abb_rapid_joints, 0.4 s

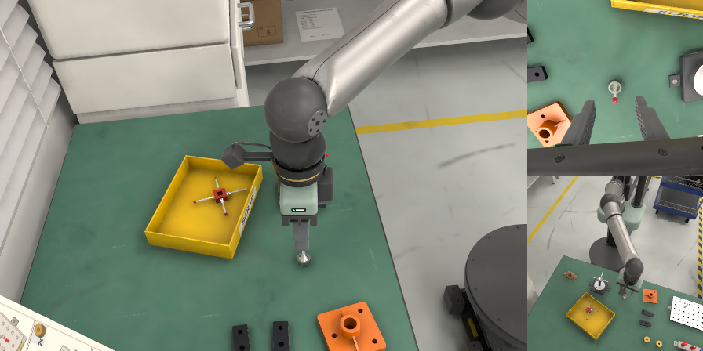R joints -6 62 43 49 -38 80 -135, 679 269 86, 0 0 -100, -12 -99 0, 46. Torso joints 452. Camera 715 765 696, 2 -71 -70, -99 6 -8
MoveAbsJ [-6.5,61.5,43.5,48.9,-38.0,80.5,-135.0], vmax, fine, tool0;
g_MoveTo 46.5;
Set_torso [452.4];

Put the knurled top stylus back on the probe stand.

MoveAbsJ [-6.2,62.3,43.0,50.3,-38.2,78.4,-134.4], vmax, fine, tool0;
